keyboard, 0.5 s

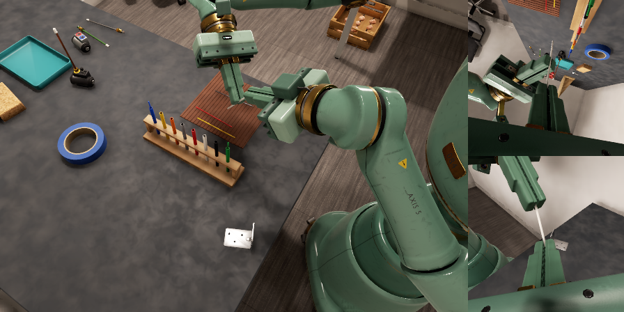R 11 465 411, 25 42 -87, -92 -19 -35, 2. L 38 418 373, -61 50 62, -65 14 -75, 1. Camera 705, 1 86 52, 100 -1 0

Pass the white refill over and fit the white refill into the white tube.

R> a1 r2 w3 z16 L> x1
